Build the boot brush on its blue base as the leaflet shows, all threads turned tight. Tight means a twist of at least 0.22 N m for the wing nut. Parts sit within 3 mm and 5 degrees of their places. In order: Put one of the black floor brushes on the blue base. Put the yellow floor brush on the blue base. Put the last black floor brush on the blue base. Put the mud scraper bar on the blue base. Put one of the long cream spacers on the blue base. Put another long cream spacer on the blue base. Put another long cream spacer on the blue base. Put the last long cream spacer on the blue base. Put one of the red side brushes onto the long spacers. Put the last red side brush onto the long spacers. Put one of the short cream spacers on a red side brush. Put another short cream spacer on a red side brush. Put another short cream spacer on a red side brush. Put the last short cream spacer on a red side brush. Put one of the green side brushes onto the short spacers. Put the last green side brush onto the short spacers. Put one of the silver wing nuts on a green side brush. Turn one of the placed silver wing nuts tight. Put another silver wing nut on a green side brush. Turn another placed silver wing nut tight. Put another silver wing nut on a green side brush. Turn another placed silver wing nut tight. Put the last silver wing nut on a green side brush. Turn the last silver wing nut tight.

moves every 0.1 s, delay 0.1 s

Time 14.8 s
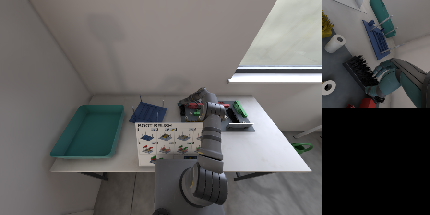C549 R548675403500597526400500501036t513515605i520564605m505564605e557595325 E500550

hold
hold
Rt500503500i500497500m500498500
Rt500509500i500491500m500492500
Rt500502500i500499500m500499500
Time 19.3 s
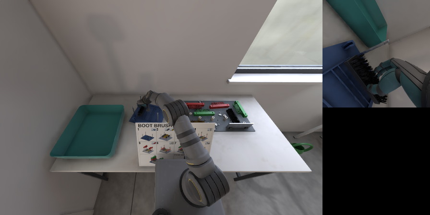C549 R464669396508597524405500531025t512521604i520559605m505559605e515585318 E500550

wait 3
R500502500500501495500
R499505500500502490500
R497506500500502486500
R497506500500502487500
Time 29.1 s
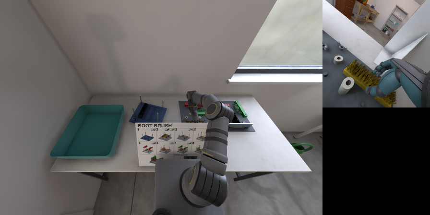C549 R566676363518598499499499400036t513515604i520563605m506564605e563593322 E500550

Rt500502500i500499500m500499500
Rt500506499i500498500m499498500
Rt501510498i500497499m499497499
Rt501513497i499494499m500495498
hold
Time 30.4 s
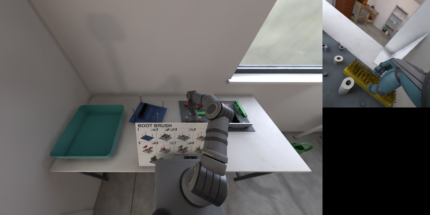C549 R566675363518598499499499400025t513521604i520559605m506559605e563592322 E500550

R501464500
R501454499
R500443499
R500437500
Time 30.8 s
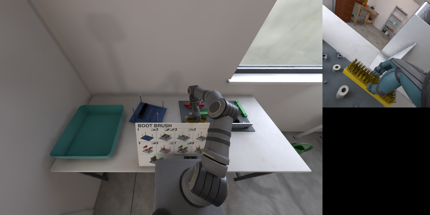C549 R566662363518598500499500400025t513521604i520559605m506559605e563586320 E500550

R500438500
R500446500
R500465500
hold
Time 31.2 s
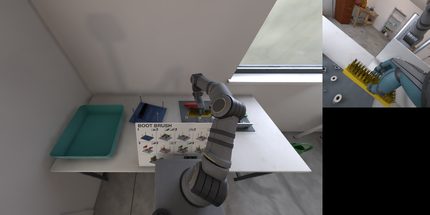C549 R566640363517598500499500400025t513521604i520559605m506559605e561576315 E500550

hold
hold
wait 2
R500500500
R497500502500502500500
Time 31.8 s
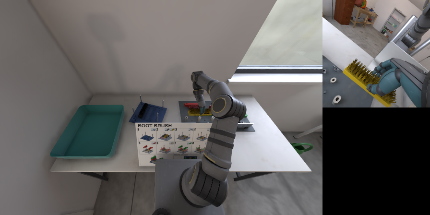C549 R566639363518598499499499400025t513521604i520559605m506559605e561575314 E500550

R491502505500507500500
R484503509500512500500
R477505513500518500500
R469505517501523500500e484521517
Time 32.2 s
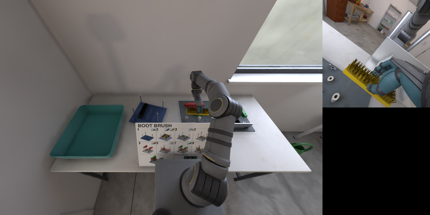C549 R561640366517598497486499401025t513521604i520559605m506559605e559579318 E500550

R462505520501528500500e480525518
R458504521500531500500e476528518
R460502519500530501500e476524515
R458500519501530500500e480522512
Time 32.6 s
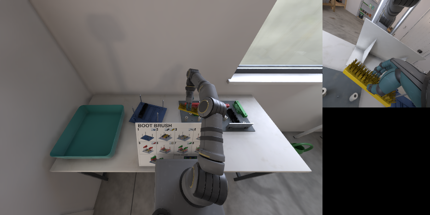C549 R548641372516598491454500411025t513521604i520559605m506559605e553587323 E500550

R450497522501534500500
R438495525501541500500
R428491527500547501500
R420485527500550501500e479487497
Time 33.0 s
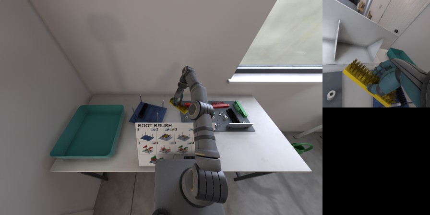C549 R528640380511598486419501441025t513521604i520559605m506559605e545596327 E500550

R415478525500550501500e476471491
R416473522501547501500e473463488
R422472518501541501500e472468485
R433473513501533501500e472476485
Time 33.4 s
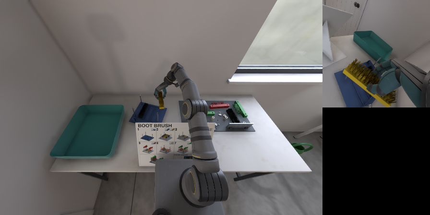C549 R497633389501598482400501498025t513521604i520559605m506559605e537589325 E500550

R447476508501525501500e476483488
R463481505501518501500e482488490
R478487503501511500500
R490494501
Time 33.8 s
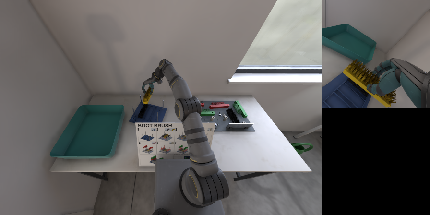C549 R478625392495598483404500528025t513521604i520559605m506559605e527582321 E500550

hold
R501499500
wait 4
R502499500
hold
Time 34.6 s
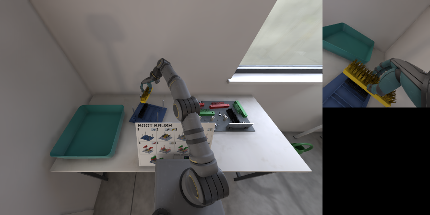C549 R476624392495598483405500530025t513521604i520559605m506559605e526582320 E500550

hold
hold
R501519499500500501500
R501541499
R501559500
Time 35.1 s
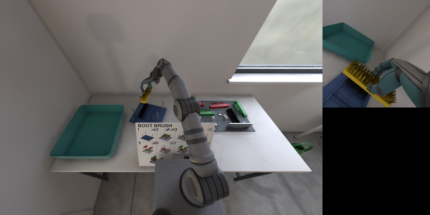C549 R476626392495598484405500530025t513521604i520559605m506559605e526581320 E500550

R501566500
R501569500
R501568500
R501559500
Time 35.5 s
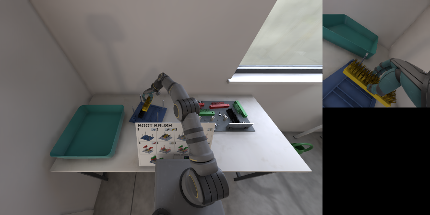C549 R476649392494598483405500530025t513521604i520559605m506559605e527586322 E500550

R501548500
R501529499
hold
hold
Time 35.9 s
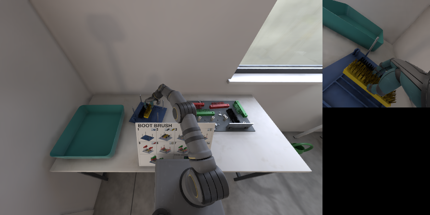C549 R477669392495598483405500530025t513521604i520559605m506559605e527595325 E500550

hold
Rt502511497i499493498m499493497
hold
hold
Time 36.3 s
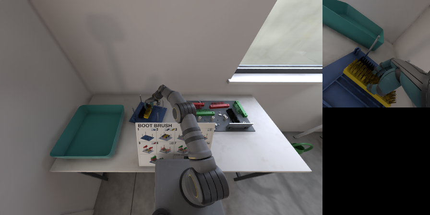C549 R477669392494598483405500531025t513521604i520559605m505559605e527595325 E500550

hold
Rt501513497i499494499m500495499
hold
hold
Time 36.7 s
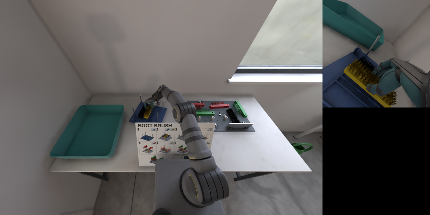C549 R477669392494598483405500530025t514521604i520559605m505559605e527595325 E500550

R501502500503500503500
R501504500506499506500
R502506499507498508500
R501506499507497507500
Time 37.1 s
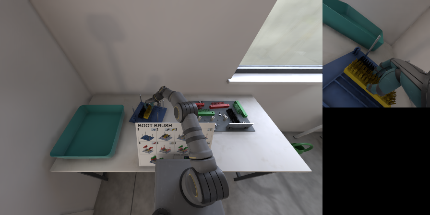C549 R476670392490599488405494530025t514521604i520559605m505559605e528594325 E500550

R501507499505498505500
R500506499t500512497
R501504498
R500502497
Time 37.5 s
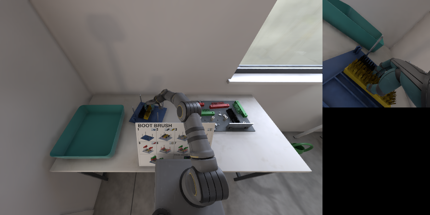C549 R476673392485599493405487527025t513521604i520559605m505559605e531593326 E500550

R500502499498500501500
R501503500496500501500
R502503501495500502500
R503503501496501501500
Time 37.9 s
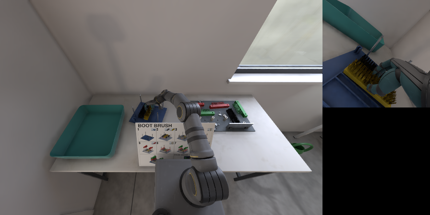C549 R476674392484598490405487527025t513521604i520559605m505559605e531595326 E500550

R504501500
R505500499499501500500
R503500500499501497500
R500501501498500494500
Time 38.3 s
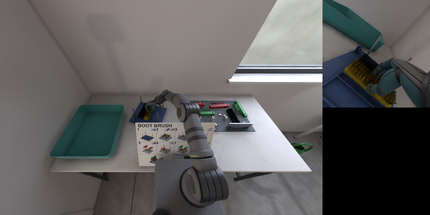C549 R477675392483598487405487529025t513521604i520559605m505559605e532597327 E500550

R498503501498500492500
R497505501498500492500
hold
R499502501499500497500
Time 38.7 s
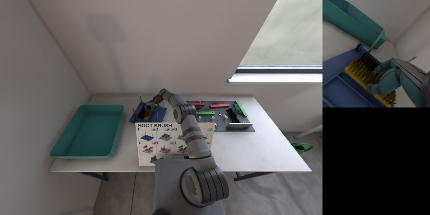C549 R477676392492599485404497529025t513521604i520559605m505559605e528598326 E500550

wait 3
Rt499509499i500495499m500496499
Rt500503500i500498500m500499500
Rt500499500i500501500m500501500
Ri500502500
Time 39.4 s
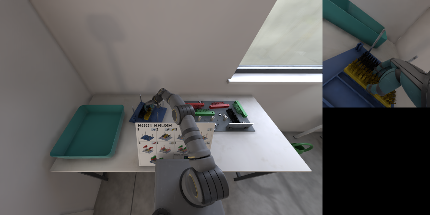C549 R476676392494599484404499529027t513520605i520559605m506559605e527600327 E500550

Rt500499500i500502500m500502500
Rt500498500i500502500m500503500
Rt500497500i500502500m500504500
Rm500504500
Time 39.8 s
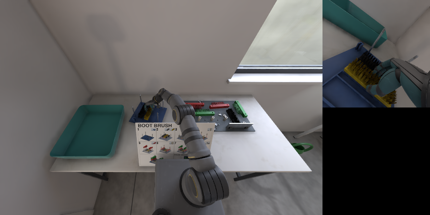C549 R476676392494599484404499529030t513518605i520562605m506561605e527600326 E500550

hold
Rm500504501
hold
hold
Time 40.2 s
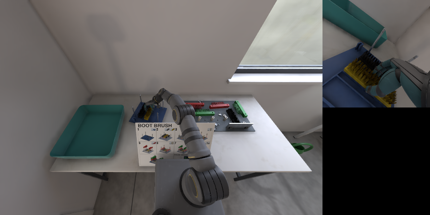C549 R476677392494599484404498529034t513516604i520563605m506564605e527600326 E500550

hold
Rm499501500
R501495500
R501485500m500500499
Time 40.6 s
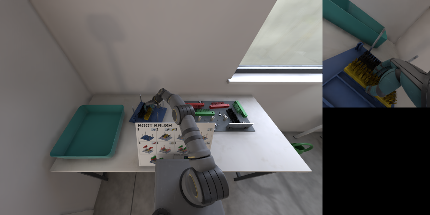C549 R476677392494599484404499529035t513516604i520563605m505565606e527600326 E500550

R501471500m500499500
R501457499m500499500
R501445499i500501500m500499500
R501436500t500499500
